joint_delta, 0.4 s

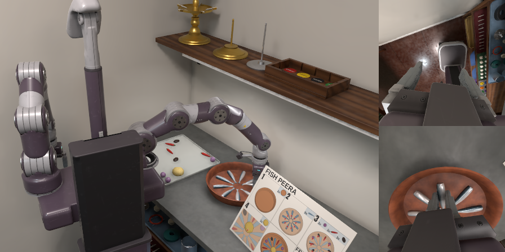R joints 102 59 15 61 0 44 23, -47 -691 39, 0 0 -100, -82 57 0, 19. L joints -14 3 34 127 1 17 -2, 292 128 137, -1 0 -100, -26 -97 0, 94. Torso joints 741. Base. Camera -1173 246 1118, 78 -40 -48, -45 -89 3

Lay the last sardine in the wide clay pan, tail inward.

R500521503488500486499515 B500500500
